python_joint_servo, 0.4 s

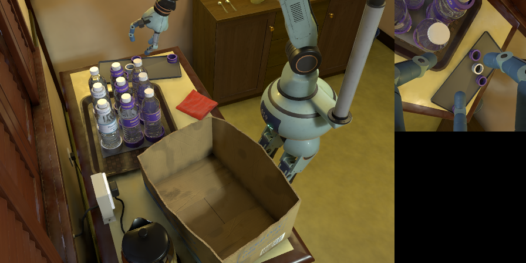R joints 22 12 91 0 44 67, 550 -227 263, 43 -21 -88, -4 -98 21, 67, tips 0 -42 146, 36 21 146, -36 21 146. Torso joints 316. Base. Camera 847 907 1021, -28 -62 -73, -91 41 0
arm.servo_j([0.390, 0.211, 1.595, 0.001, 0.760, 1.175])
arm.gripper.move(0.067)
arm.move_thumb(0.000, -0.042, 0.146)
arm.move_index(0.036, 0.021, 0.146)
arm.move_middle(-0.036, 0.021, 0.146)
torso.move(0.316)
base.move(0.000, 0.000, 0.000)

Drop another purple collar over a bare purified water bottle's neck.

arm.servo_j([0.537, 0.203, 1.718, -0.001, 0.647, 1.163])
arm.move_index(0.036, 0.020, 0.147)
